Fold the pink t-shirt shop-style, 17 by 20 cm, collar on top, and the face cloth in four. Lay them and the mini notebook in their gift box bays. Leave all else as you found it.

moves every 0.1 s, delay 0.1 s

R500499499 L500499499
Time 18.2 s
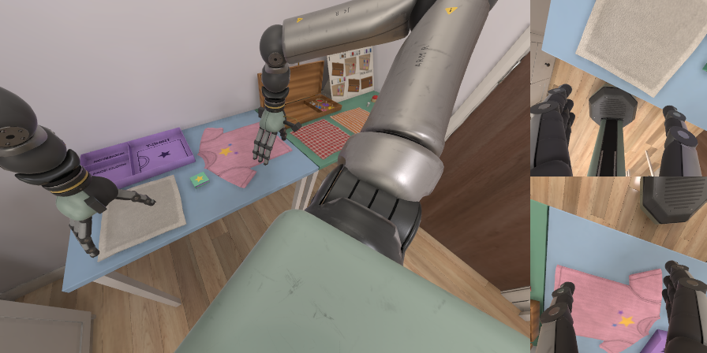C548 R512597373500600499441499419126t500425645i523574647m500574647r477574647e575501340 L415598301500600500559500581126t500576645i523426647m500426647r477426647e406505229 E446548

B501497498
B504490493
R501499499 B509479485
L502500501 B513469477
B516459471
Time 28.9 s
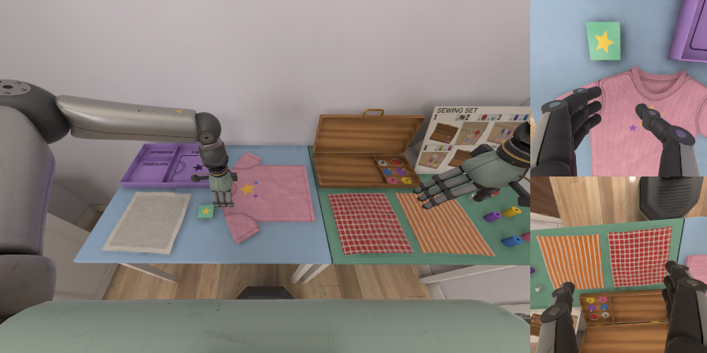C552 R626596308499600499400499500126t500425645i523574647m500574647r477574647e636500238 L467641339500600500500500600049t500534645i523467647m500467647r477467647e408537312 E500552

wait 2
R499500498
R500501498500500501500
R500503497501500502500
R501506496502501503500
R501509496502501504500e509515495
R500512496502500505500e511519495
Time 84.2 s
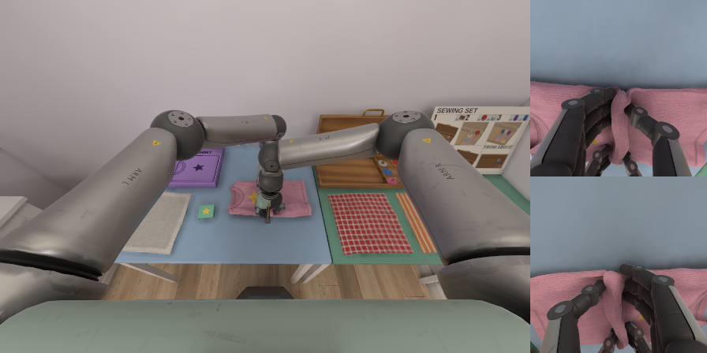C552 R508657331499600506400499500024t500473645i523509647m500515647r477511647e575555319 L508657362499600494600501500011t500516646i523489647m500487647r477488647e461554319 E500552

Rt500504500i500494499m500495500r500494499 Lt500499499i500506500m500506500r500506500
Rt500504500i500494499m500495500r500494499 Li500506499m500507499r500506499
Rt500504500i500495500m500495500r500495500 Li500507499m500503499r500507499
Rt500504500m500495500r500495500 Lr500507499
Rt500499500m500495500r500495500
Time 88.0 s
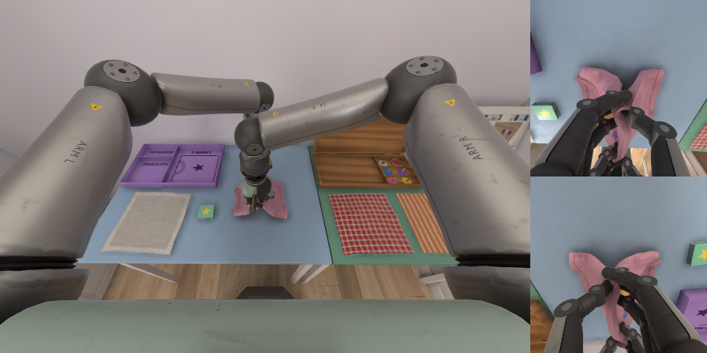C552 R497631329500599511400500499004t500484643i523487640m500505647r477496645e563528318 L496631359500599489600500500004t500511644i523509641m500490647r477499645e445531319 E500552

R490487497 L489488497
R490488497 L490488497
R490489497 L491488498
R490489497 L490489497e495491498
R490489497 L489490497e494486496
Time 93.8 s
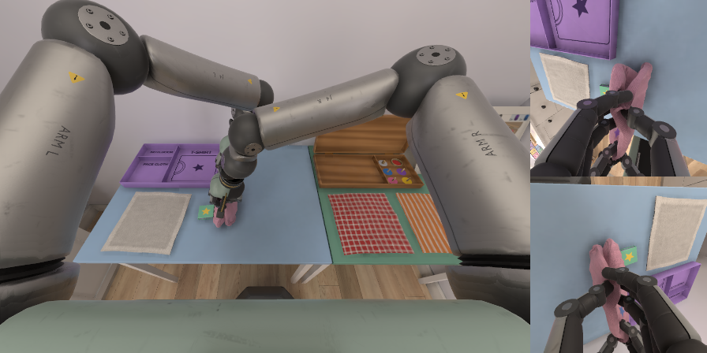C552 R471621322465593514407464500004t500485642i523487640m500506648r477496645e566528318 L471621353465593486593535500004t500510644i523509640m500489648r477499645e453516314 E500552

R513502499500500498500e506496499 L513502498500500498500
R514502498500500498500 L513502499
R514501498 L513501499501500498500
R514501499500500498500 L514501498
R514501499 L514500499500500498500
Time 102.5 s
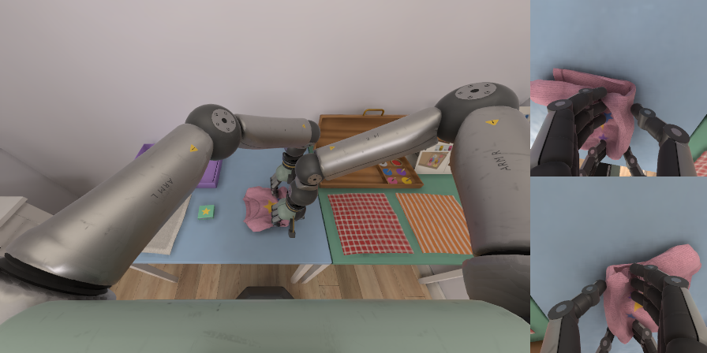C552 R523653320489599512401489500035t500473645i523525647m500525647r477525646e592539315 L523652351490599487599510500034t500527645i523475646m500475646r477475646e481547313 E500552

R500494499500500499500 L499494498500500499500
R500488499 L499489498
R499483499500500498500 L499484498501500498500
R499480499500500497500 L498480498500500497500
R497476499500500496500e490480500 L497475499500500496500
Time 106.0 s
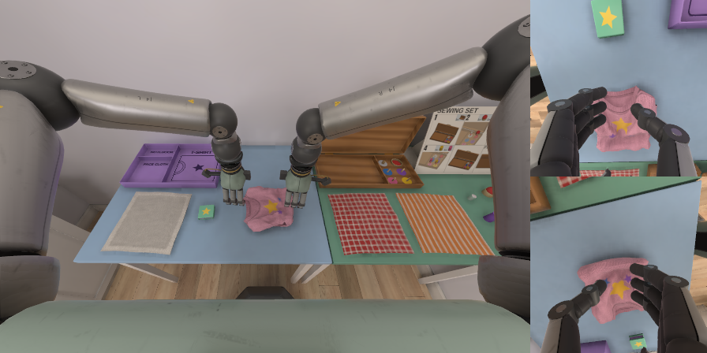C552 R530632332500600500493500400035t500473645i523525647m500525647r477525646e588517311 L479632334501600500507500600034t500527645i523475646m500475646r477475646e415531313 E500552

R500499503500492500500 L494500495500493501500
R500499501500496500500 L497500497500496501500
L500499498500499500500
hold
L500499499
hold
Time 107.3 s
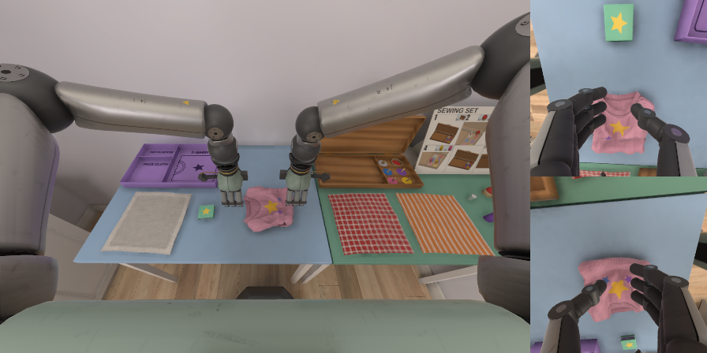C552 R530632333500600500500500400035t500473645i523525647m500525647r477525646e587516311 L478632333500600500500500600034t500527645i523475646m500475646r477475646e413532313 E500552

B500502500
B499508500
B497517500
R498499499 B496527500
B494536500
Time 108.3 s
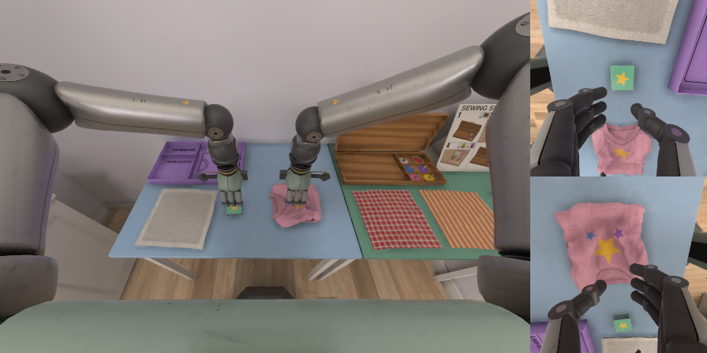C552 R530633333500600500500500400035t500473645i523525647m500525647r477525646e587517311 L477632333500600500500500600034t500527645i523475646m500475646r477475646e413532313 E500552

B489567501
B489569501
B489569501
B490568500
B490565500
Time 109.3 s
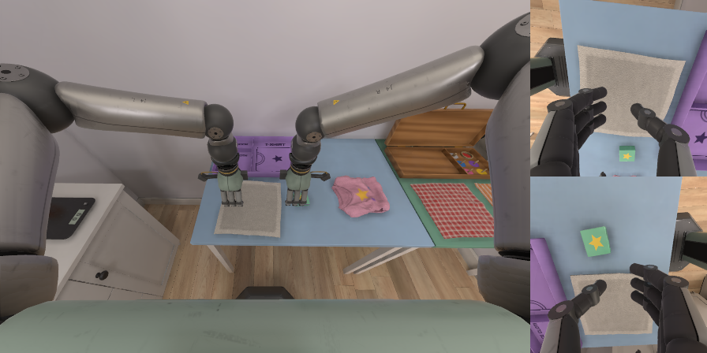C552 R531632334500600500500500400035t500473645i523525647m500525647r477525646e591517311 L478632333501600500500500600034t500527645i523475646m500475646r477475646e417532313 E500552

B496528500
B497520501
B498511501
hold
hold
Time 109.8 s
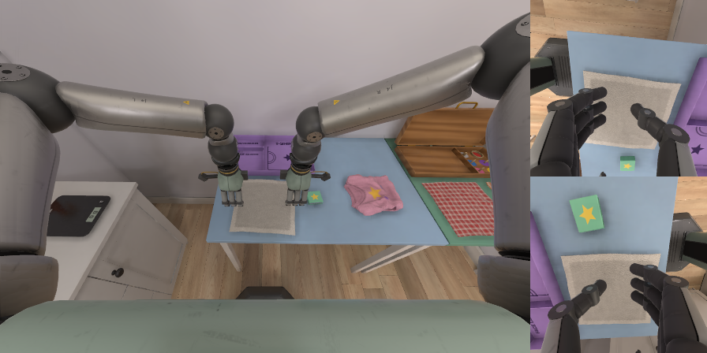C552 R531632334500600500500500400035t500473645i523525647m500525647r477525646e589517311 L478632333501600500500500600034t500527645i523475646m500475646r477475646e415532313 E500552

hold
hold
hold
R498502500t500498500i500502500m500501500r500502500 L499503500t500502500i500498500m500498500r500498500
R498507501500501500500t500495500i500506500m500505500r500505500 L501507502500501500500t500506500i500494500m500494500r500494500
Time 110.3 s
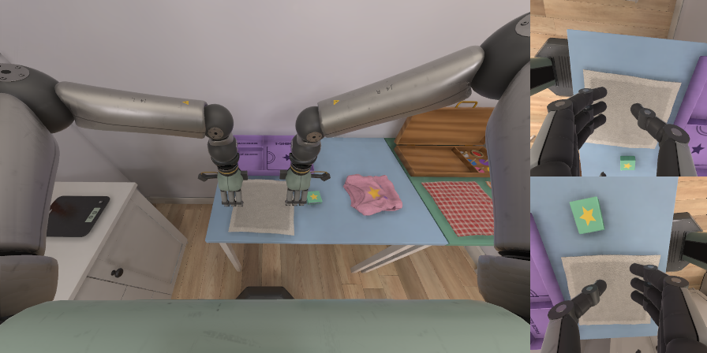C552 R530633334500600500500500400035t500473645i523525647m500525647r477525646e587517311 L478633333500600500500500600035t500527645i523474646m500475646r477475646e414532313 E500552

R498511502t500494500m500506500r500506500 L502511504
R497513503500501500500 L502513506499501500500
R496516503499502500500 L502515506499502500500
R495517503t500499500i500501500 L502517506
R495518503500501500500 L502517507500501500500
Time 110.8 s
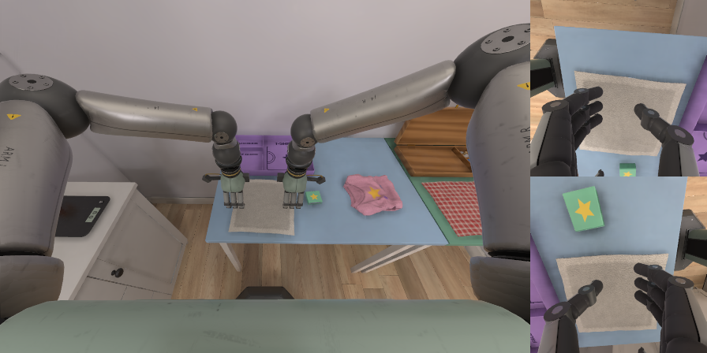C552 R529640335500600498497498400046t500468645i523530647m500531647r477531647e585521313 L478640336500600499502501600046t500532645i523469646m500469647r477469646e416536314 E500552

R495517504500502500500 L501517507500502500500
R496516503e493518506 L502516506500502500500
R496514503500501500500e498520505 L502514505
R497511502500501500500e498518504 L501511505500501500500
R498509501 L501509503
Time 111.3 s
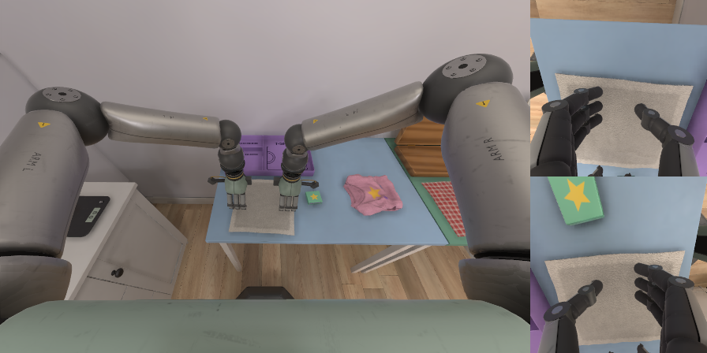C552 R526649338500600498495498400046t500467645i523531647m500531647r477531647e581532317 L479649340500600498505502600046t500533645i523469646m500469647r477469646e420542316 E500552

R499505500500501500500 L501506501
R500504499 L500504500
R500504499 L500503499500500500500
R500505499 L500505498
R500506499 L500506499
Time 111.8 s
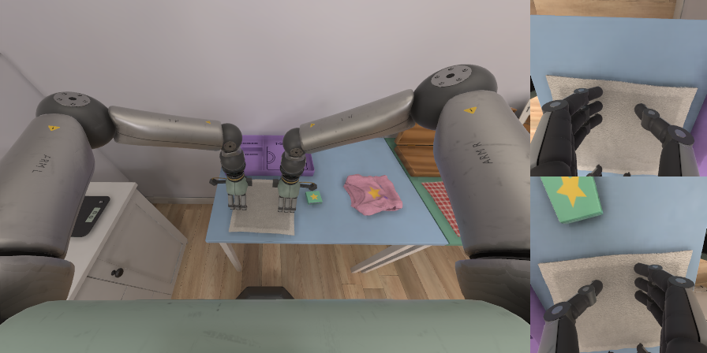C552 R526653338500600497494497400046t500467645i523531647m500531647r477531647e581534317 L479652341500600498505502600046t500533645i523469646m500469647r477469646e421544317 E500552

R500507499 L500507499
R500507499 L500507499
R501507499 L500507499
R501506499 L500506499
R500505499 L501505499
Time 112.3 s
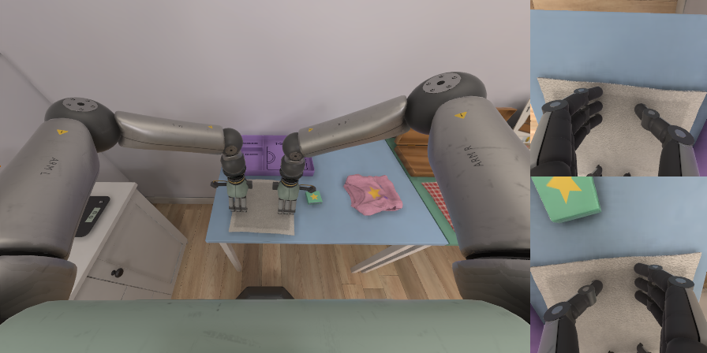C552 R526656338500600497494497400046t500467645i523531647m500531647r477531647e580537318 L479656341500600497505503600046t500533645i523469646m500469647r477469646e421546317 E500552

R500504499 L501504499
R500504499 L500503499
hold
Rm500499500
hold
Rt500499500
Rt500501500i500498500m500498500r500498500 Lt500499500i500501500m500502500r500501500
Rt500504500i500495500m500495500r500495500 Lt500496500i500504500m500505500r500505500
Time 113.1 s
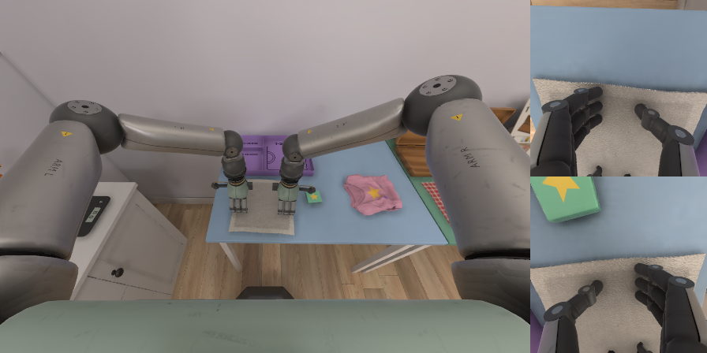C552 R526657339500600498494498400046t500468645i523531647m500531647r477531646e580538318 L480658341500600498505502600046t500533645i523469646m500469646r477469646e422548318 E500552

hold
Rt500504500i500495500m500495500r500495500 Lt500496500i500504500m500505500
Rt500504500i500495500m500495500r500495500 Lt500496500i500504500m500505500r500505500
Rt500504500i500495500m500495500r500495500 Lt500496500i500504500m500505500
Rt500504500i500495500m500495500r500495500 Lt500496500i500504500m500505500r500504500
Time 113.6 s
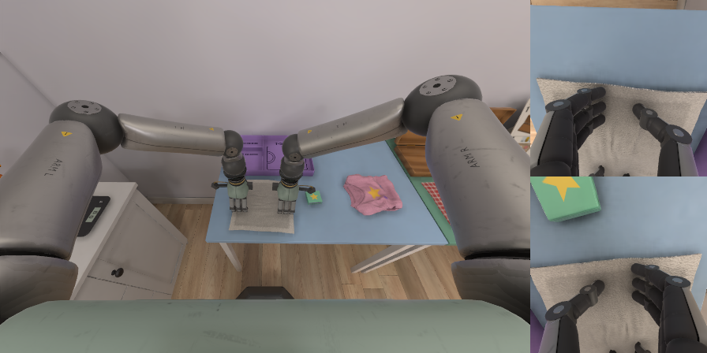C552 R525657339500600498494498400037t500471645i523525647m500526647r477525646e580538318 L480658341500600498505502600036t500529645i523474646m500475646r477475646e422548318 E500552

Rt500504500i500495500m500495500r500495500 Lt500496500i500504500m500505500r500504500
Rt500504500i500495500m500495500r500495500 Lt500496500i500504500m500505500r500504500
Rt500504500i500495500m500495500r500495500 Lt500496500i500504500m500505500r500504500
Rt500504500i500495500m500495500r500495500 Lt500496500i500504500m500505500r500504500
Rt500504500i500495500m500495500r500495500 Lt500496500i500504500m500505500r500504500
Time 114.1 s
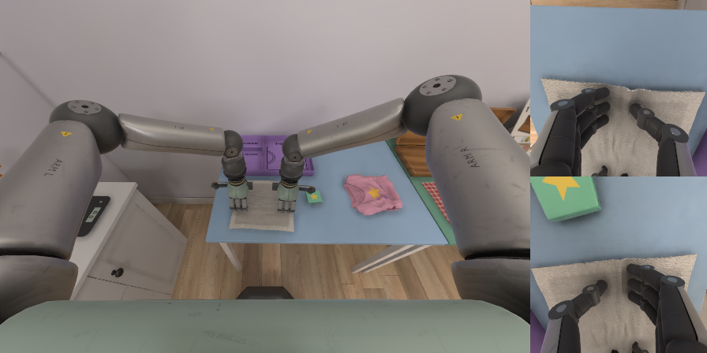C552 R525657339500600498494498400027t500475645i523519646m500520647r477519646e580538318 L480658341500600498505502600026t500524645i523479646m500481647r477480646e422548318 E500552

Rt500504500i500496500m500495500r500495500 Lt500496500i500504500m500505500r500504500
Rt500504500i500496500m500495500r500495500 Lt500496500i500504500m500505500r500504500
Rt500504500i500496500m500495500r500495500 Lt500496500i500504500m500505500r500504500
Ri500496500m500495500r500495500 Lt500496501i500504501m500505500r500504501
Rt500504500i500496500m500495500r500495500 L499502499t500496501i500504501m500506500r500504501
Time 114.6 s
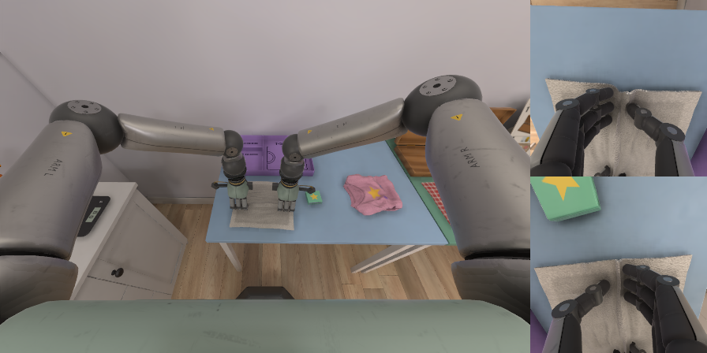C552 R525657339500600498494498400017t500479644i523514646m500513646r477513646e580538318 L480658341500600498505502600016t500520645i523485646m500487647r477485646e422548318 E500552

Ri500496500m500495500r500495500 Lt500495500i500504500r500505500
Rt500504500i500496500m500495500r500495500 Lt500494500i500505500m500506500r500506500
Ri500496500m500495500r500495500 Lt500494500i500506500m500507500r500506500
Rt500504500i500496500m500495500r500495500 Lt500495500m500507499r500506500
Ri500496500m500495500r500495500 Lt500495500i500506500m500507499r500506500
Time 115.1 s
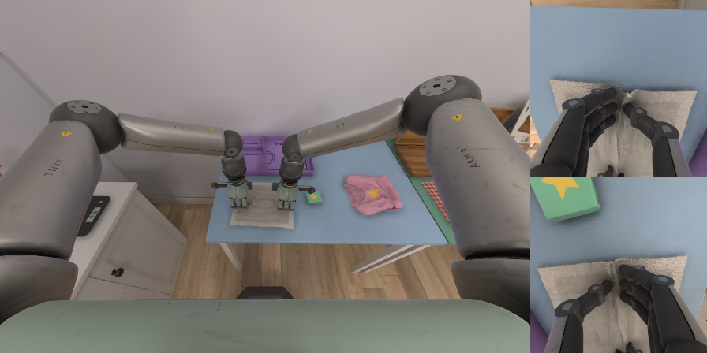C552 R525657339500600498494498400007t500483644i523508646m500508647r477506647e580538319 L480657341500600498505502600005t500515645i523490647m500492648r477492647e422548318 E500552

Rt500504501i500496501m500495500r500495500 Lt500499500i500506500m500503499r500506500
Ri500496501m500499500r500495500 Lt500499499i500506499r500507499
Rt500499500i500496500 Li500507499
Rt500501500m500498499r500499500 Lt500493497i500504498m500506498r500504498
Rt500511496i500495497m500492497r500494497 Lt500483493i500508496m500511495r500508496
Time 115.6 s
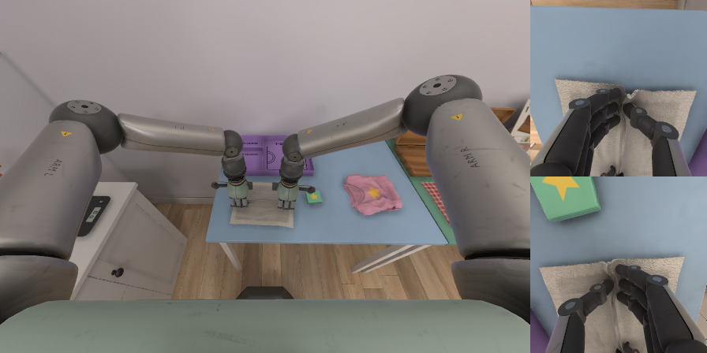C552 R525657339500600498494498400006t500484645i523504647m500507647r477502647e580538319 L480657341500600498505502600005t500515645i523496647m500493648r477497647e422548318 E500552

Rt500520491i500490495m500487495r500490495 Lt500474487i500511493m500516492r500512493
Rt500527486i500487493m500483492r500486492 Lt500473486i500512494m500517492r500513493
Li500508496
Ri500492496r500489494 Li500504498
Ri500494497m500483493
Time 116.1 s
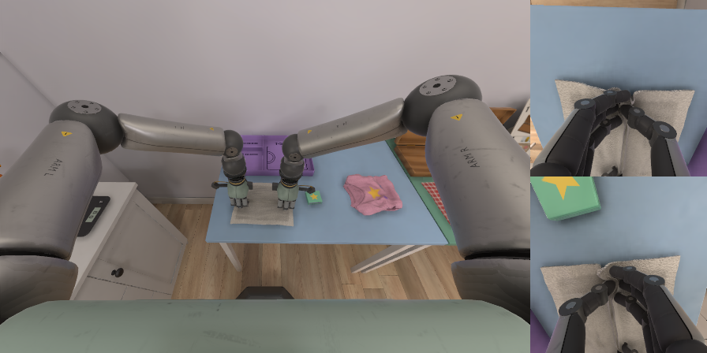C552 R525657339500600498494498400003t500487644i523497643m500507647r477498645e580538318 L480658341500600498506502600001t500511644i523508641m500492648r477500645e422548318 E500552

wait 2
R502500499 L499499499
R502497499 L499495499
R502492500501500499500 L498491499501500500500
R502487500 L498487500
R502484501501500500500 L498484501501499500500
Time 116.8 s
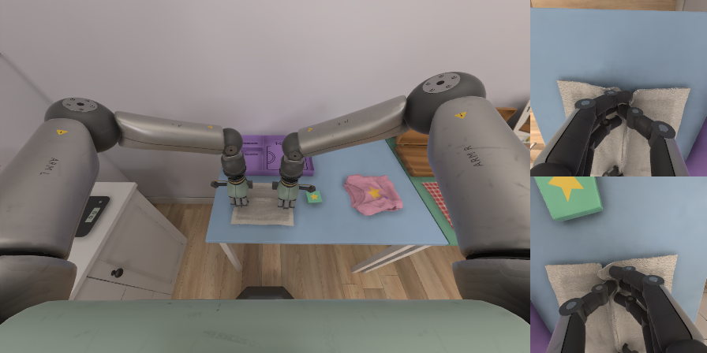C552 R525655338500600498495498400003t500487644i523496643m500508647r477498645e580537318 L480655341500600498506502600000t500509644i523508640m500491648r477500646e421546317 E500552

R502484502501499500500 L498483502
R502484503502499500500 L498484502502499501500e499488499
R502485504e500488498 L498485502m500520491e500488499
R501485505502500500500e499487498 L500484503502499500500t500487492i500501500r500504498
R500484506e498491499 L500484505502499500500t500488493
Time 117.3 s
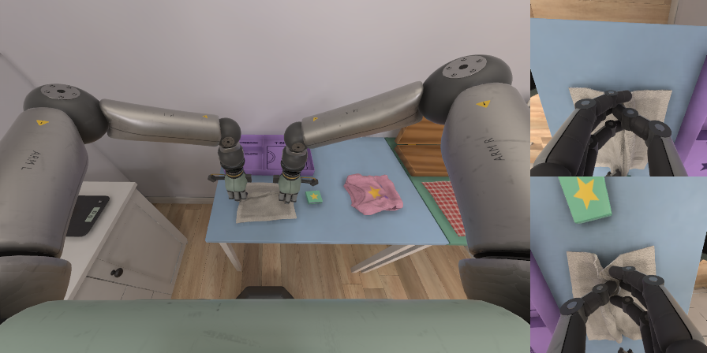C552 R526646341500600501496501400003t500488644i523496643m500509648r477492642e581529316 L479646343500600501504499600000t500500639i523508640m500492648r477510640e419540316 E500552

R500485506502499500500 L500486505502499500500m500520491r500501500
R500485508503499500500r500497499 L500485507502500500500t500488493m500519491r500498501
R500486509 L500485508502500500500t500487493
R500486510502500500500m500481492 L500486509502499500500
R500486511503499500500 L500487509502499500500t500492496i500497502m500516493r500496502
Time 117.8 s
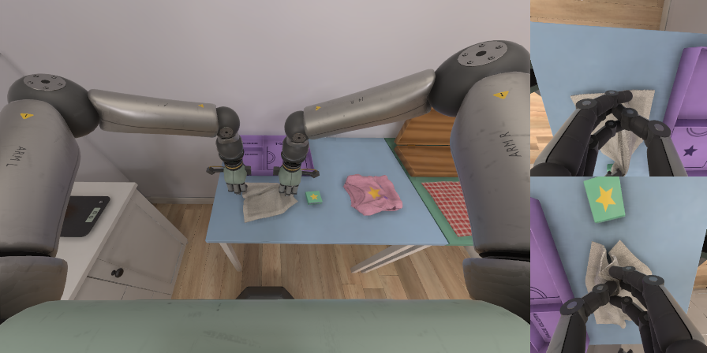C552 R526639346500600505496505400003t500488644i523496643m500509648r477491642e582525315 L479639348500600505503495600000t500499640i523509640m500491649r477509641e419536315 E500552

R500488510503499500500 L500488509503499500500t500498499i500494504m500512495r500494503
R500489510502499500500i500494497 L500489509t500504501i500491504m500508496r500491504
R500489511502499500500 L500490509502499500500t500509503i500491504m500505498r500491504
R500490512504500500500 L500490510504500500500t500507502
R500491511505500499500 L500491510505500500500
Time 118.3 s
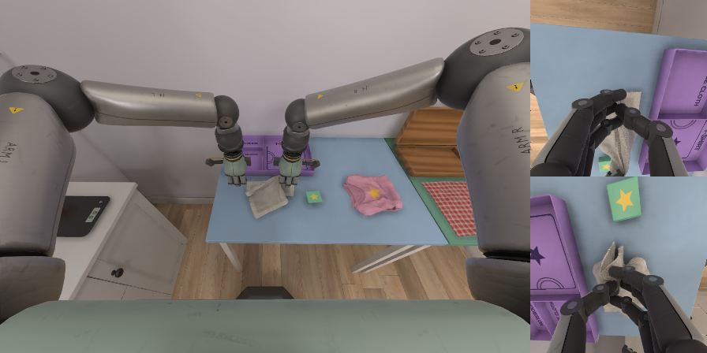C552 R526633353500600510498510401002t500489644i523496643m500509648r477491642e582522314 L479633353500600510502490599000t500506642i523499645m500492648r477500645e419533315 E500552

R500492511506499499500 L500492510506499500500
R500492512506499500500 L500492511506499500500
R500493513506500500500 L501493512506500500500t500492496i500504498m500508496r500504498
R501493514506500500500 L501494513506500500500t500483491i500509496m500513494r500509496
R501495513506499500500 L500495512505499500500t500482489i500510495m500514493r500510495
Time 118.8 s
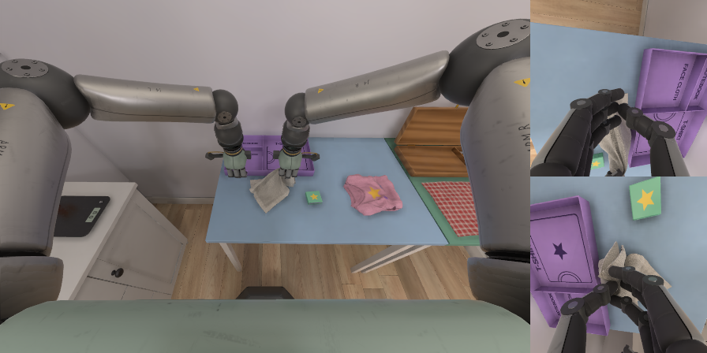C552 R526630360501598520499520402001t500491643i523496643m500510649r477490641e581520314 L479629361500598520501480598000t500505641i523501644m500494647r477501644e419531315 E500552

R500496511505499500500 L500495510504499500500t500490494i500504498m500510495r500504498
R500496509504500500500t500517490m500479490e495498500 L500496508504500500500t500499499i500497501m500507497r500497501
R500497507503500500500t500513493m500478490r500499499 L500497507503500500500t500506502i500492504m500504499r500492504
Lt500507503i500492504m500503499r500492504
Lt500505502
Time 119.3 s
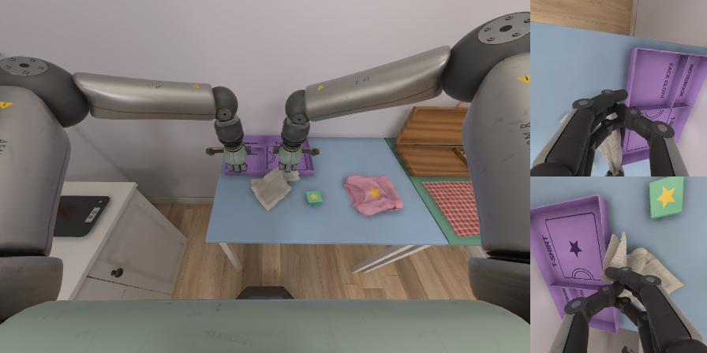C552 R526628365500596526500526404000t500499640i523491640m500510649r477488640e581519313 L479628365500597525500475597000t500507642i523500645m500493648r477501645e419530315 E500552

Ri500499500r500499500
Lt500493496i500503498m500507497r500503498
Ri500499500 Lt500484491i500509496m500512495r500509496
R500499499 Lt500479488i500511494m500514493r500511494
Ri500499500 Lt500488493i500505497m500510495r500505497
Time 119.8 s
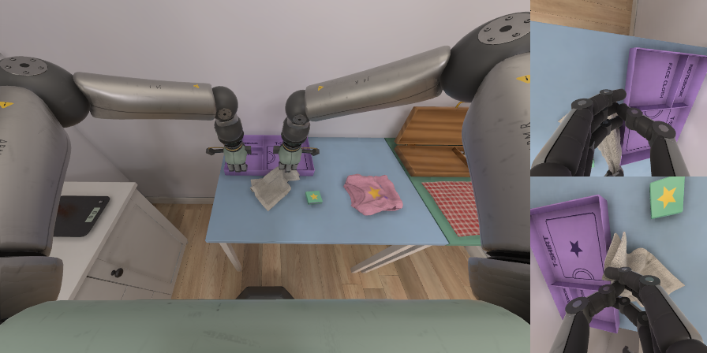C552 R526628365500596526500526404000t500499640i523490640m500511650r477488640e581519313 L479628365500597526500474597000t500504640i523505643m500493647r477505643e419530315 E500552

L500499499t500496498i500498501m500507497r500498501
Lt500504501i500492504m500505498r500492504
Rt500513493 Lt500508503i500491504m500503499r500491504
Rm500477489 Li500494503
Rt500513492 Lt500505502m500502500
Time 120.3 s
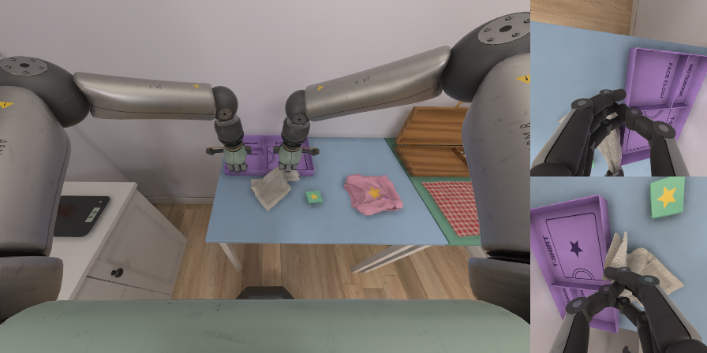C552 R526628365500596526500526404000t500499640i523490641m500511650r477487640e581519313 L479628365500597525500475597000t500507641i523500645m500493648r477500645e419530315 E500552

Ri500499500m500476489 Lt500499499i500501500m500504499r500501500
Rt500513492 Lt500491496i500505498m500507497r500505498
R501499499499500501500 L501500498500499499500t500499499i500496501m500498500r500496501
Ri500499499 L502501498499498499500t500522504i500477504m500478503r500474504
R501500498499500502500 L504502497498498499500t500537504i500461503m500464502r500458503
R501501498498499503500m500475489 L505503496497497499500t500540503i500459501m500461500
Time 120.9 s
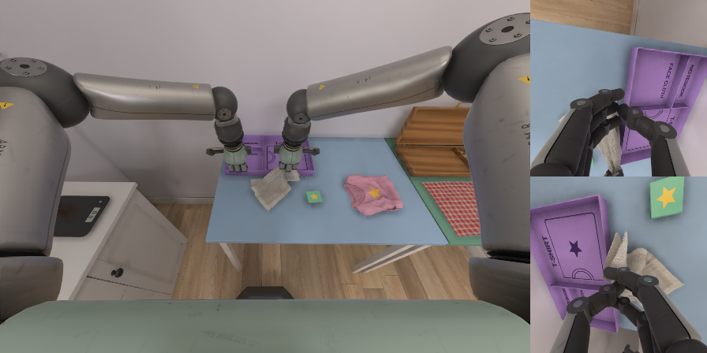C552 R526628365499597525499525403000t500500640i523489640m500511650r477487640e582519313 L480628365501597524498476597012t500514643i523489647m500485649r477488648e420531315 E500552

R502501498497499503500 L506505495496496498500t500531500m500473498
R503501498497500504500 L506505495495496498500t500518499i500482498m500485497r500484498
R503501498497500504500 L506505496495496498500
R502501498497499504500 L506505496496496498500t500503500i500496499
R502500499497499503500 L506505496496496498500m500499499
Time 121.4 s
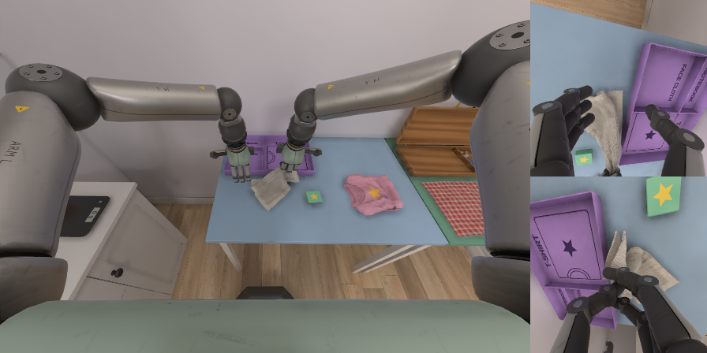C552 R527629364493598520499520402000t500500640i523488640m500511650r477487640e587521313 L483631363502599517491484598081t500550644i523453647m500451647r477454647e422534316 E500552

R502500498497500503500 L506505495495496498500e508505503
R501500498497500504500 L506505496496496498500t500499500m500501499e508505503
R502501498497499504500 L506506496496496498500m500501500e506504502
R502501499497499503500 L506506496497496498500e506505502
R501500498497500502500 L506505496498496499500e508508503
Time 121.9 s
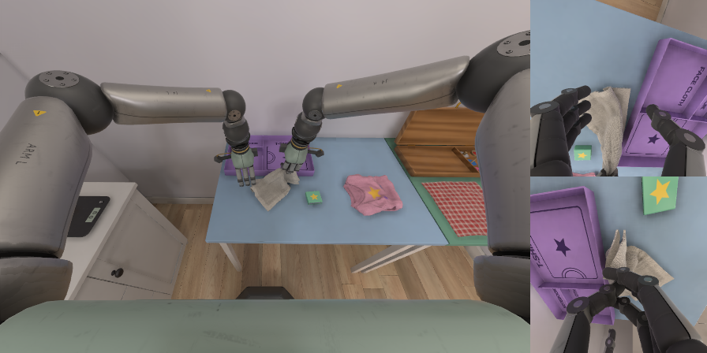C552 R528630364486598514499514401000t500500640i523488640m500511650r477487640e590523312 L486635361505599509483492598080t500550645i523452647m500452646r477452647e425536317 E500552

R501500498498500502500 L506505495498496500500e508508503
R501501498498500502500 L506506495498496500500e510507503
R502501498498500502500 L506506496498496500500
R502500499498500503500 L506506496498496499500
R501500499497499503500 L506506496499496499500
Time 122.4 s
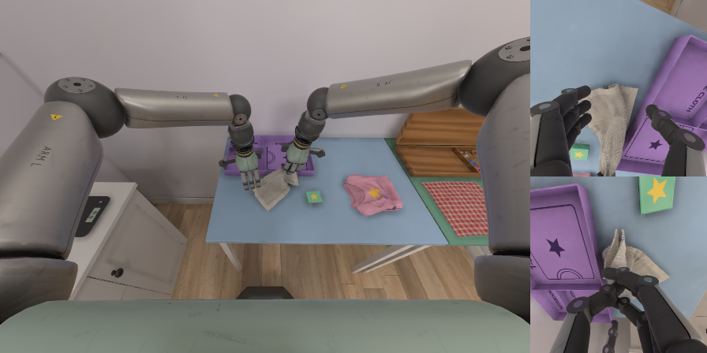C552 R529631363482598510499510400000t500500640i523488640m500511650r477487640e592525312 L490638359505600505475496597080t500550645i523452647m500452647r477452647e429540318 E500552

R501500498497499502500 L506505496499496500500
R500499498498500502500t500513492 L506505497498496500500
R501500498498500502500 L506506496498496500500
R501500499498500502500 L506506496499496500500
R501500499498500502500 L505506496499496500500
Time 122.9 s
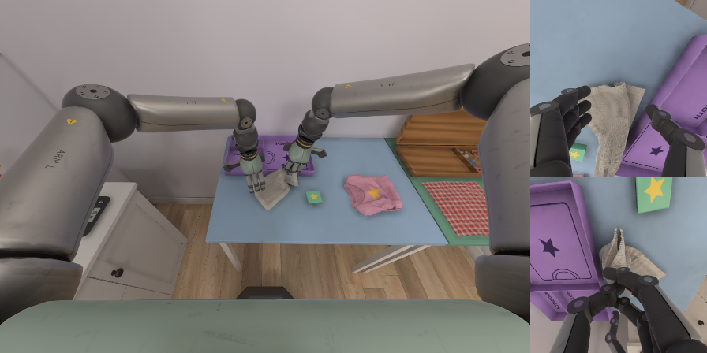C552 R529631363478597505499505400000t500500640i523488640m500511650r477487640e594526312 L493642357505600503468499595080t500550645i523452647m500452647r477452647e432543319 E500552

R501500499498500502500i500499500 L505506497498496500500
R500500498497500502500 L504505497498496499500
R500500498498499502500 L504504497499497499500
R500500499499499501500 L502503497
L502501498500499500500
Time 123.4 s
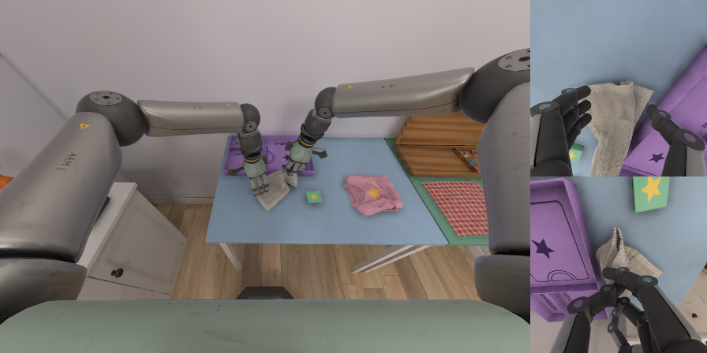C552 R529632363475597501500501400000t500500640i523488640m500511650r477487640e594527312 L495645356506600500462502592080t500550645i523452647m500452647r477452647e434545319 E500552

hold
hold
hold
hold
Rm500474488 L499501499
L499503499
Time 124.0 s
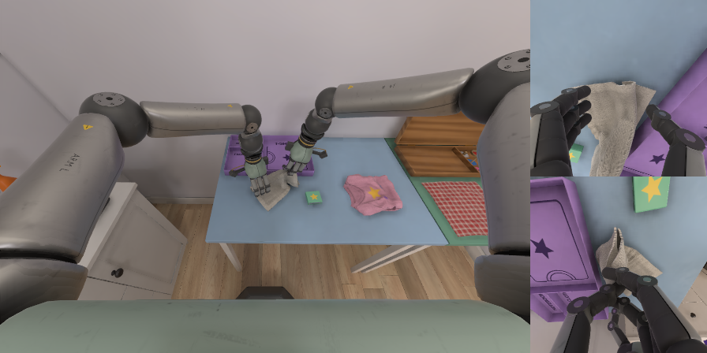C552 R529632363475597500500500400000t500500640i523487640m500511651r477487640e594527312 L496646356505600500461502592080t500550645i523452647m500452647r477452647e434546320 E500552

L499506499
L500507499500500501500
L500508499
L500509499
L499510499
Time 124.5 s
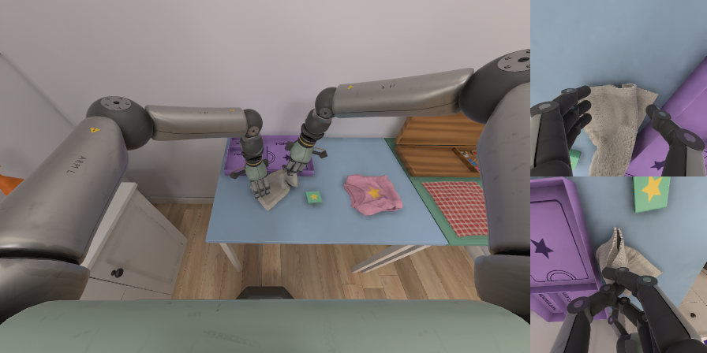C552 R529632363475597500500500400000t500500640i523487640m500511651r477487640e594527312 L496649356504600500461502592080t500550645i523452647m500452647r477452647e436547320 E500552

L499510499
L500509498
L500509498
L500509499500500501500
L500508499
